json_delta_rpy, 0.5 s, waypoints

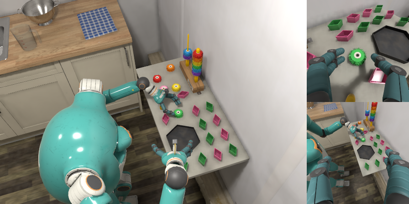R 367 -80 360, 3 81 -58, 100 -5 -2, 126, tips 0 -75 146, 12 74 147, -12 74 147. L 423 332 61, 71 -35 -62, -45 -89 0, 64, tips 0 41 146, 12 -40 147, -12 -40 147. Base. Camera 319 -630 1349, -1 62 -78, 100 -7 -7

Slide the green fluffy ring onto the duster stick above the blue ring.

{"right": {"position": {"x": 0.0, "y": -0.1, "z": 0.0}}, "left": {"position": {"x": 13.0, "y": -6.2, "z": -26.5}, "rotation": {"roll": 0.0, "pitch": 0.2, "yaw": -0.3}, "grip": 0.51, "index": {"index_x": 0.0, "index_y": -0.8, "index_z": 0.0}, "middle": {"middle_x": 0.0, "middle_y": -1.1, "middle_z": 0.0}}, "base": {"forward": 0.1, "left": -0.1, "turn_left": 0.0}}
